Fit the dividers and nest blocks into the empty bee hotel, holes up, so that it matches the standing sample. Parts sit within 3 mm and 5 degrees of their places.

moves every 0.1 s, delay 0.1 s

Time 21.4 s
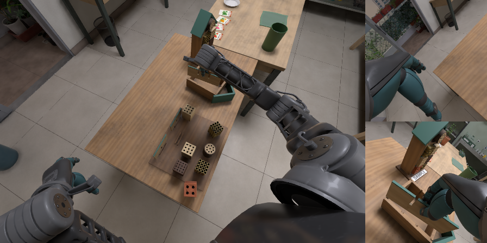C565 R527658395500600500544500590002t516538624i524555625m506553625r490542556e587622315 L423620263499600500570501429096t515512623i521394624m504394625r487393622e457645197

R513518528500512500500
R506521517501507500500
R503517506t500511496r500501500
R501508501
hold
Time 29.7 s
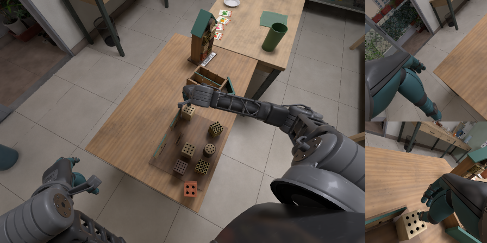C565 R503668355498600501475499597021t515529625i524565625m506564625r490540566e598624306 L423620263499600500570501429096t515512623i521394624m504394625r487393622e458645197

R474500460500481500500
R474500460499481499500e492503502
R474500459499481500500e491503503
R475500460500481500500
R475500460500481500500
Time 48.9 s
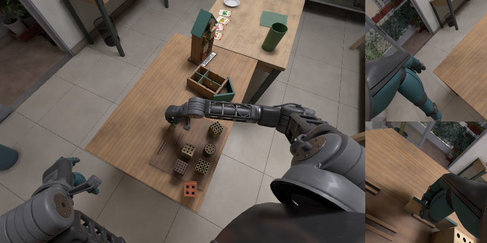C565 R485686338500600500411500546009t515534624i524557626m507558625r490540566e594624308 L423620263499600500570501429096t515512623i521394624m504394625r487393622e458645197

Rt500503501i500494500m500495500
Rt500499500i500498499
Rt501504499i499497499m499499499r500500499
Rt501509496i498496497m499498498r500500497
Rt502514495m499497497
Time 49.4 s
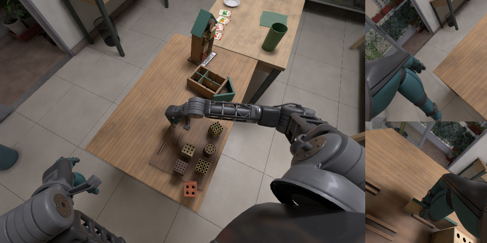C565 R485686338500600500411500546004t515534625i523551626m506553625r490540566e594624308 L423620263499600500570501429096t515512623i521394624m504394625r487393622e458645197

Ri499497498m500497498r500500497
R500494500t501512497i499493498m500495498r500500497
R500484500t501510497m500494498
R500470500r500500497
R500458501i498493497r500501497
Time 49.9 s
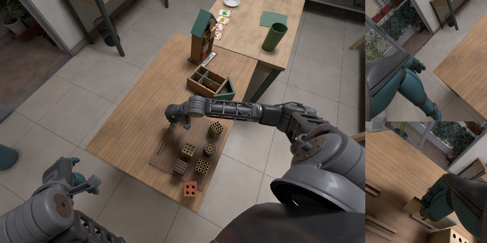C565 R485682338500600500411500546002t515537624i524553626m506553625r490540561e595623309 L423620263499600500570501429096t515512623i521394624m504394625r487393622e458645197

R502452503
R507452507t501512497r500501497
R515462516500501499500
R525478529500502499500
R532492537500503500500t502512496i499494498r500501499
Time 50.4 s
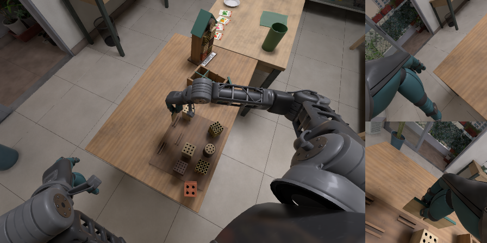C565 R489660343500600500411500546002t515536624i524552626m506553625r490541557e599614315 L423620263499600501570501429096t515512623i521394624m504394625r487393622e458645197

R535498540500504500500
R535500541500504500500
R535500541500504500500
R535500540500504500500
R535500540500504500500
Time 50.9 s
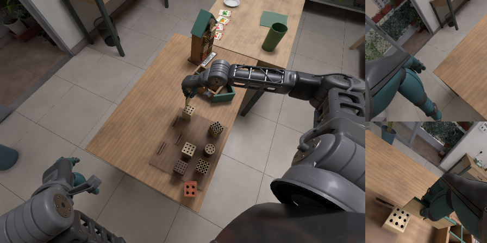C565 R507659363500600500415500552002t515536624i525553626m507553625r490542556e610597317 L423620263499600501570501429096t515512623i521394624m504394625r487393622e458645197

R534501540500504500500
R535501541500504500500
R535501541500504499500
R535501541501504499500
R533505538501503500500
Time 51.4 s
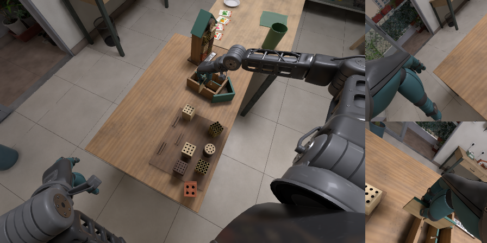C565 R526659383500600500418500558002t515536624i525553626m507553625r490542556e614583319 L423620263499600501570501429096t515512623i521394624m504394625r487393622e458645197

R531511536500503500500
R523517528500502500500
R512521515
R505518505
hold
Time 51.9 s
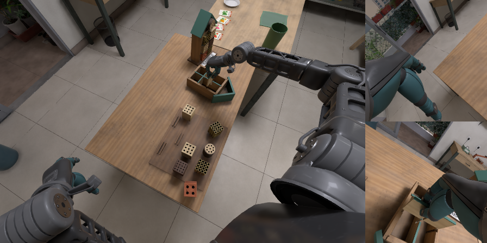C565 R538666397500600500420500560002t515536624i525553626m507553625r490542556e613591318 L423620263499600500570501429096t515512623i521394624m504394625r487393622e458645197

R500502501
hold
hold
R500500499503503499500
R501500499506505499500
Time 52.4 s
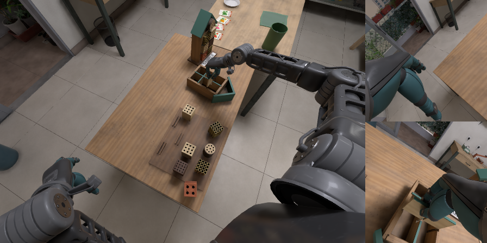C565 R538668397500600500420500561002t515536624i525553626m507553625r490542556e612593317 L423620263499600500570501429096t515512623i521394624m504394625r487393622e458645197

R500501499505503500500
R499502499
R499503500
R500504500
R501504500
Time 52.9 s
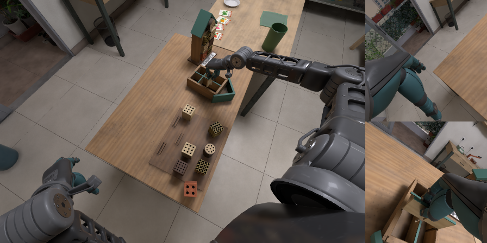C565 R538669397501600506423497564002t515536624i525553626m507553625r490542556e613590317 L423620263499600500570501429096t515512623i521394624m504394625r487393622e458645197

R500504500
R499504500
R499505500
R500505500
R501505500
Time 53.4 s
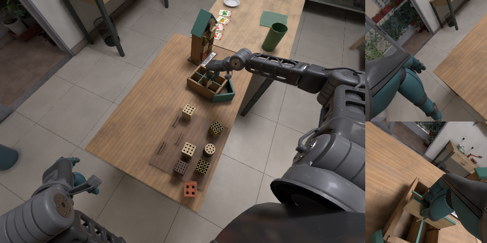C565 R538671397501600506423497563002t515537624i525553626m507553625r490542556e613592317 L423620263499600500570501429096t515512623i521394624m504394625r487393622e458645197

hold
R500502500
hold
hold
R500503500
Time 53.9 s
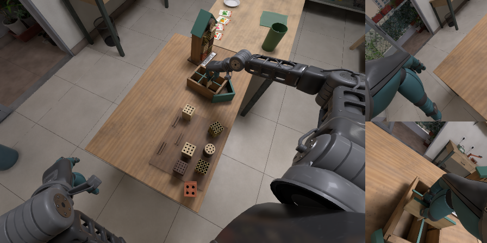C565 R538672397501600506423497563002t515536624i525552626m507553625r490542556e612594316 L423620263499600500570501429096t515512623i521394624m504394625r487393622e458645197

R500507500500501500500
R500510500
R500510500
R500509501
R500508501
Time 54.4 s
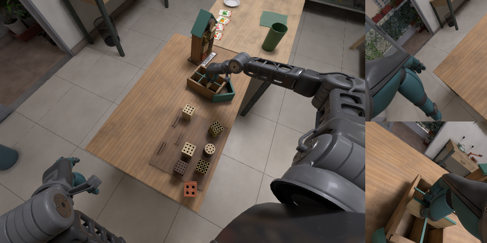C565 R538676397501600506423497564002t515536624i525552626m507553625r490542556e611597316 L423620263499600500570501429096t515512623i521394624m504394625r487393622e458645197

R500508500
R500509500
R500511500
R500512500
R500511500
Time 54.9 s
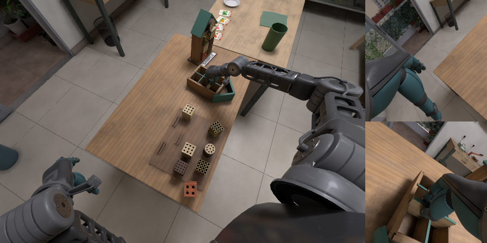C565 R538681397501600506423497564002t515536624i524552626m507553625r490542556e610600315 L423620263499600500570501429096t515512623i521394624m504394625r487393622e458645197

R500510500
R500508501
R500506501
hold
Rt503512496m499494497r500501500
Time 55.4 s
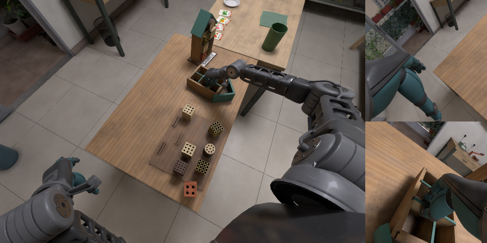C565 R538686397501600506423497564002t515536624i524552626m507553625r490542556e608604315 L423620263499600500570501429096t515512623i521394624m504394625r487393622e458645197

hold
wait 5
R500499501t501506498i499497499m500497498
R500498501t499500500i500499500m500499500
Rt500498500i500502500m500502500
R500496500t500496500i501506501m500505500
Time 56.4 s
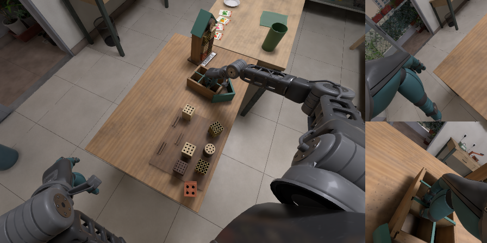C565 R538685397501600506423497564004t515535625i525553626m506554625r490543556e608604315 L423620263499600500570501429096t515512623i521394624m504394625r487393622e458645197

R500487500t500491500i501516501m500512500r500499502
R499475498t500479499i501522499m500521500r500498506
R492466489500498500500t500471500i499529499m500530500r500497507
R485463477499497500500t500479500r500498506
R476472464498496500500i498514499r500499504
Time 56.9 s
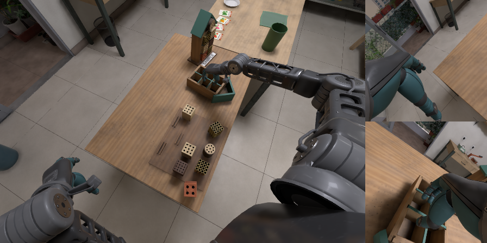C565 R536674395501600506422497563055t515511625i525580626m506581626r490541562e612597316 L423620263499600501570501429096t515512623i521394624m504394625r487393622e458645197

R470484457497496500500r500500503
R467494453497495501500
R466497452498495501500
R466499453498495500500
R466500453498495500500
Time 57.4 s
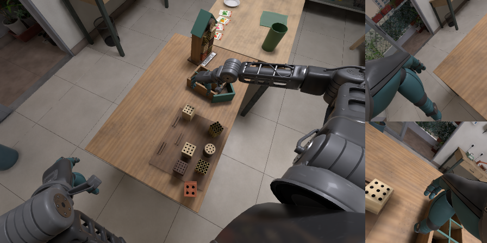C565 R520667373500600503418498557070t515504625i524589625m506588625r490540566e614589316 L423621263499600500570501429096t515512623i521394624m504394625r487393622e458645197

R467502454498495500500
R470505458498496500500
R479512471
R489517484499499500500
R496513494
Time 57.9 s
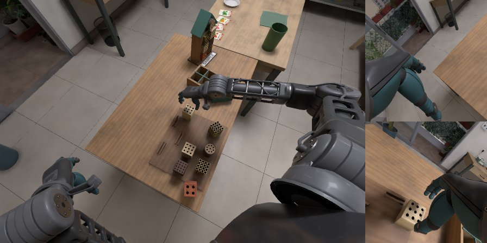C565 R505671353500600500415500552070t515504625i524589625m506588625r490540566e611603313 L423620263499600500570501429096t515512623i521394624m504394625r487393622e458645197

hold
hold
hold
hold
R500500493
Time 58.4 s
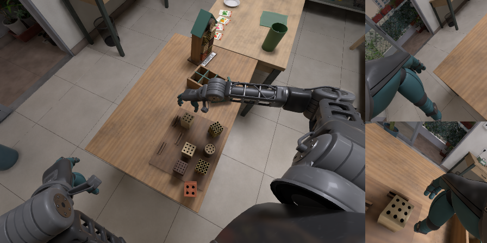C565 R505673353500600500414500552070t515504625i524589625m506588625r490540566e610606312 L423620263499600500570501429096t515512623i521394624m504394625r487393622e458645197

R499500486500501500500
R497500479500502500500
R496500476500502500500
R497500478500502500500
R498500484
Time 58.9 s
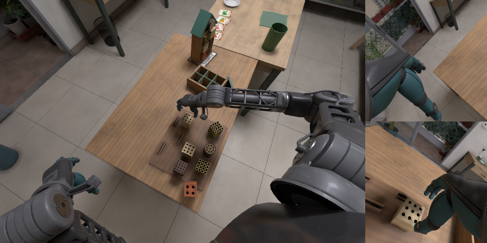C565 R503673344500600500416500554070t515504625i524589625m506588625r490540566e611608310 L423620263499600500570501429096t515512623i521394624m504394625r487393622e458645197

R499500492
hold
hold
R500508499
R500515498
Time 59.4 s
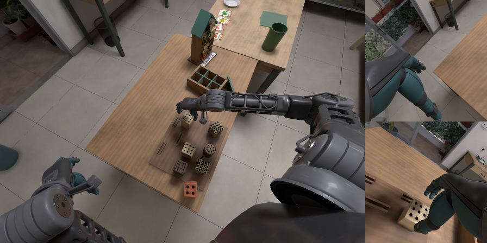C565 R503673341500600500416500554070t515504625i524589625m506588625r490540566e611609308 L423620263499600500570501429096t515512623i521394624m504394625r487393622e458645197

R500518498
R500515500
R500509501
hold
hold
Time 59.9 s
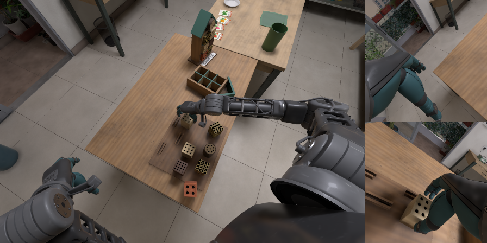C565 R503680341500600500416500554070t515504625i524589625m506588625r490540566e610613306 L423620263499600500570501429096t515512623i521394624m504394625r487393622e458645197

hold
Rt500504500i500494500m500495500
hold
Rt500504500i500494500m500495500
Rt500504500i500494500m500495500
Rt500504500i500495500m500495500
Ri500495500m500495500
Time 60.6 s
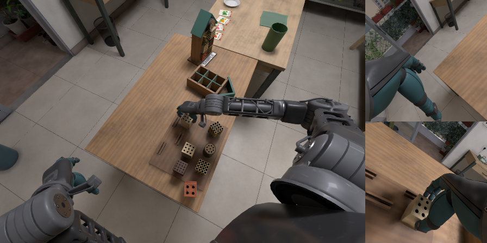C565 R503680340500600500416500554059t515509625i523582625m506583625r490540566e610613306 L423620263499600500570501429096t515512623i521394624m504394625r487393622e458645197

Rt500498500i500495500m500495500
Ri500495500m500495500
Ri500501500m500495500
R500501500500501500500i500502500m500495500
Rt500501500i500501500m501500500
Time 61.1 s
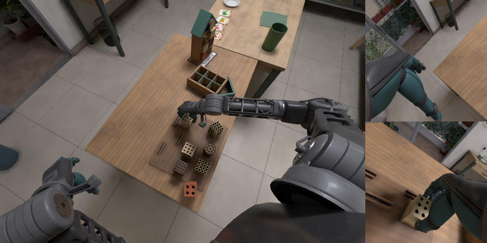C565 R503680340500600500416500554053t515508625i524576625m506575625r490540566e610613306 L423620263499600500570501429096t515512623i521394624m504394625r487393622e458645197

Rt500507500i500496500m500498499
Rt500513499i500493499m500496498r500500497
Rt501516499i500492499m499493498
R500493500r500500497
R500482500t501515498i499492499m500491498r500500497
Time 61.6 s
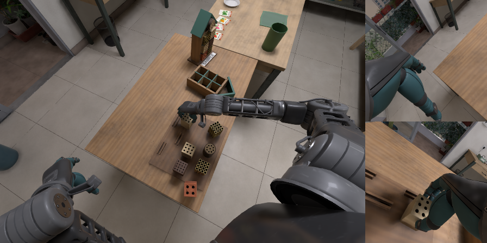C565 R503681340500600500416500555050t515510624i524575625m506574625r490540564e610613306 L423620263499600500570501429096t515512623i521394624m504394625r487393622e458645197

R502468503
R504457509r500500497
R509455519r500501497
R516462530500501500500
R521472540r500501497
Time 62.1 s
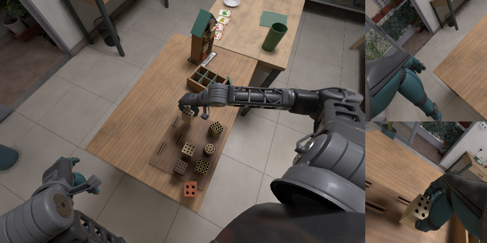C565 R505664344500600500417500555049t515510624i524574625m507573625r490541559e613602311 L423620263499600500570501429096t515512623i521394624m504394625r487393622e458645197

R523480546499502500500
R523486549
R523491550500502500500r500501499
R524495550
R525498551501502500500
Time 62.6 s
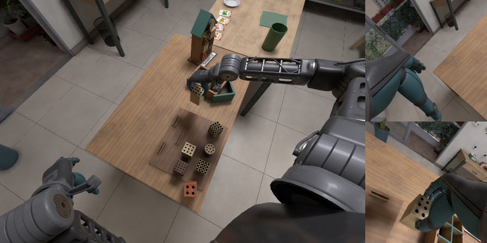C565 R517654367500600500418500557049t515510624i524574625m507573625r490542556e616582317 L423620263499600501570501429096t515512623i521394624m504394625r487393622e458645197

R525499552e495499505
R525499552501502499500e493514503
R524500551e490526502
R524500550501501500500
R523504549501501500500
